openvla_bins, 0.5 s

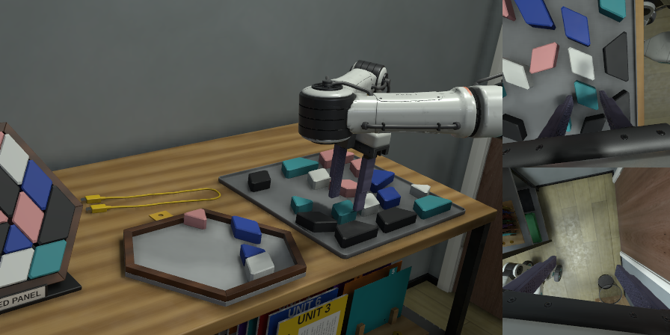R 909 -190 1880, -11 91 39, 92 -5 39, 128. L 197 63 1541, -11 91 39, 65 37 -67, 58. Base. Camera 692, 11 -91 -39

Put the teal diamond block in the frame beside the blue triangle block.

128 128 128 128 128 128 255 127 138 132 128 130 129 115 128 128 128
